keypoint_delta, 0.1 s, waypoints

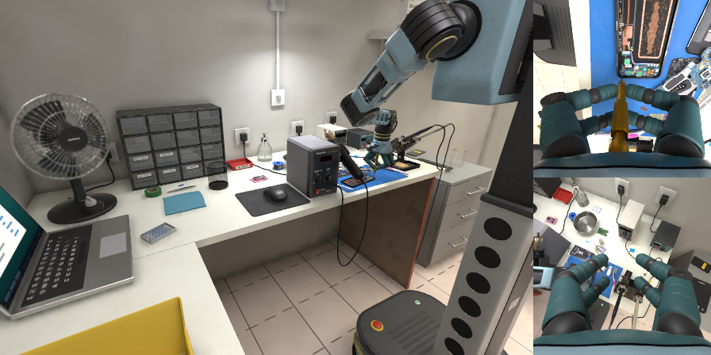R 574 46 1218, -51 77 39, 62 0 79, 35, tips 19 -26 131, 19 26 131, -19 26 131, -19 -26 131. L 463 426 1075, 0 100 -1, -56 0 83, 4, tips 19 9 108, 19 -11 108, -19 -6 107, -19 5 107. Base. Camera 1214, -1 39 92, 100 2 0

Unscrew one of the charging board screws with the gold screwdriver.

R500500500503499504497499497t500500500m500500500r500499500 L486503507494499484506499521t500495497i500507496m500505496r500495496 B500500500
